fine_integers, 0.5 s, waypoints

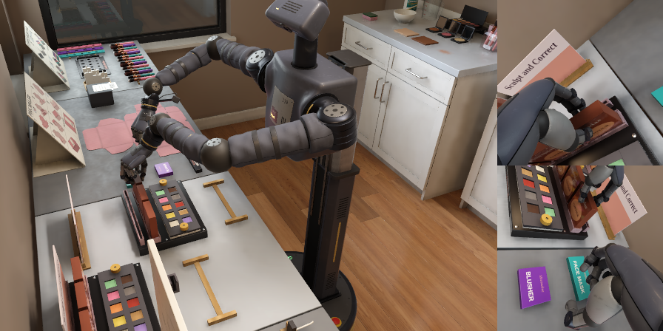R 470 -381 110, 0 0 -100, 65 76 0, 33, tips 18 16 116, 17 82 119, 5 44 89, -10 40 66, -21 39 60. L 565 -177 119, 0 2 -100, -100 0 0, 18, tips 15 -29 125, 24 -62 125, 7 -62 126, -10 -43 56, -22 -41 51. Base. Camera 728 1103 1019, -34 -75 -56, -91 41 1
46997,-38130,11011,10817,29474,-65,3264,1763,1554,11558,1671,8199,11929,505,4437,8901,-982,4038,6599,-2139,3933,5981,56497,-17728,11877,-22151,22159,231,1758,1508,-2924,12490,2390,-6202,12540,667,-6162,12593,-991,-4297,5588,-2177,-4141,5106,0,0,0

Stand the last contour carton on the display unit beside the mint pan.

46978,-38121,11034,10817,29474,-65,9600,1507,-1244,12310,2262,10517,12456,632,10632,12511,-989,4044,6601,-2146,3932,6007,56496,-17742,11858,-22151,22157,238,277,1569,-3943,12235,2271,-5804,12426,610,-5555,12365,-1002,-4324,5569,-2130,-4098,5143,-3,0,1
